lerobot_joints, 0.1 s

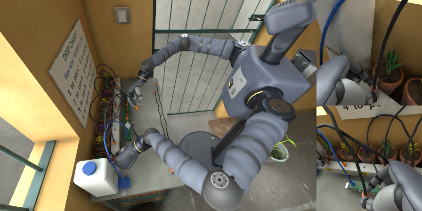R joints 87 20 -96 77 97 -36 57, 603 91 164, -32 63 -70, 95 25 -20, 1, tips 15 35 124, 16 59 125, 7 45 63, -10 43 55, -22 42 51. L joints 85 55 -112 99 24 -68 158, 644 360 81, 62 -15 -77, -29 -96 -4, 3, tips 17 -35 124, 17 -60 126, 6 -46 63, -10 -43 56, -22 -42 51. Torso joints 655. Base. Camera 445 585 751, 5 -66 -75, -99 -14 6
{"right_j1.pos": 86.5, "right_j2.pos": 19.9, "right_j3.pos": -95.8, "right_j4.pos": 77.2, "right_j5.pos": 97.0, "right_j6.pos": -36.2, "right_j7.pos": 57.1, "right_grip.pos": 2, "right_thumb_x.pos": 15.4, "right_thumb_y.pos": 35.2, "right_thumb_z.pos": 123.6, "right_index_x.pos": 15.8, "right_index_y.pos": 58.6, "right_index_z.pos": 124.7, "right_middle_x.pos": 6.5, "right_middle_y.pos": 44.7, "right_middle_z.pos": 62.5, "right_ring_x.pos": -10.4, "right_ring_y.pos": 43.4, "right_ring_z.pos": 55.4, "right_little_x.pos": -22.3, "right_little_y.pos": 42.4, "right_little_z.pos": 50.6, "left_j1.pos": 85.1, "left_j2.pos": 54.7, "left_j3.pos": -111.6, "left_j4.pos": 98.9, "left_j5.pos": 24.0, "left_j6.pos": -68.5, "left_j7.pos": 157.7, "left_grip.pos": 3, "left_thumb_x.pos": 17.0, "left_thumb_y.pos": -34.8, "left_thumb_z.pos": 124.4, "left_index_x.pos": 16.9, "left_index_y.pos": -60.1, "left_index_z.pos": 125.8, "left_middle_x.pos": 6.1, "left_middle_y.pos": -45.5, "left_middle_z.pos": 62.7, "left_ring_x.pos": -9.8, "left_ring_y.pos": -42.7, "left_ring_z.pos": 55.8, "left_little_x.pos": -22.2, "left_little_y.pos": -41.9, "left_little_z.pos": 50.8, "t1.pos": 654.7, "forward.pos": 0.0, "left.pos": 0.0, "turn_left.pos": 0.0}

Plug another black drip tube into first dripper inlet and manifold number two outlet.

{"right_j1.pos": 86.5, "right_j2.pos": 19.9, "right_j3.pos": -95.8, "right_j4.pos": 77.3, "right_j5.pos": 97.0, "right_j6.pos": -36.2, "right_j7.pos": 57.2, "right_grip.pos": 0, "right_thumb_x.pos": 16.0, "right_thumb_y.pos": 46.8, "right_thumb_z.pos": 119.7, "right_index_x.pos": 17.7, "right_index_y.pos": 46.3, "right_index_z.pos": 120.1, "right_middle_x.pos": 6.5, "right_middle_y.pos": 44.6, "right_middle_z.pos": 62.8, "right_ring_x.pos": -10.6, "right_ring_y.pos": 43.6, "right_ring_z.pos": 55.0, "right_little_x.pos": -21.9, "right_little_y.pos": 42.5, "right_little_z.pos": 50.8, "left_j1.pos": 85.2, "left_j2.pos": 54.7, "left_j3.pos": -111.5, "left_j4.pos": 99.0, "left_j5.pos": 24.3, "left_j6.pos": -68.5, "left_j7.pos": 157.4, "left_grip.pos": 6, "left_thumb_x.pos": 17.0, "left_thumb_y.pos": -32.8, "left_thumb_z.pos": 123.4, "left_index_x.pos": 15.9, "left_index_y.pos": -62.1, "left_index_z.pos": 124.8, "left_middle_x.pos": 6.1, "left_middle_y.pos": -45.5, "left_middle_z.pos": 62.8, "left_ring_x.pos": -10.0, "left_ring_y.pos": -42.1, "left_ring_z.pos": 56.0, "left_little_x.pos": -21.9, "left_little_y.pos": -42.0, "left_little_z.pos": 50.9, "t1.pos": 654.8, "forward.pos": 0.1, "left.pos": 0.0, "turn_left.pos": 0.0}
